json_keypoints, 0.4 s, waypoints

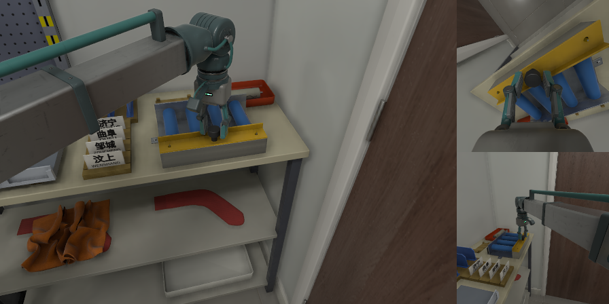R 672 501 85, 0 0 -100, -85 53 0, 38. Base. Camera 563 -89 522, 18 74 -65, 97 -23 1
{"arm": {"points": [672.1, 501.6, 204.7, 696.8, 485.9, 84.7, 647.3, 516.7, 84.7]}, "base": [0.0, 0.0, 0.000]}

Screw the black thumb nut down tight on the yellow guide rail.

{"arm": {"points": [672.3, 501.8, 204.8, 699.2, 491.0, 84.8, 644.8, 511.8, 84.8]}, "base": [0.0, -0.1, 0.000]}
